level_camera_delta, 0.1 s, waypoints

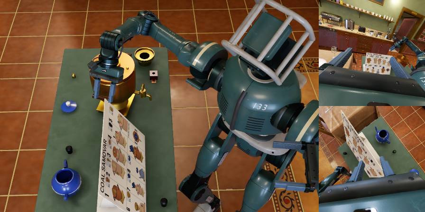R -201 1086 963, -17 87 -46, -93 0 35, 46. L 313 905 567, -99 7 14, 14 -3 99, 110. Base. Camera 1462, 0 76 65, 100 0 0

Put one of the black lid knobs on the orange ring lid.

R460543513500499501500 L500500500
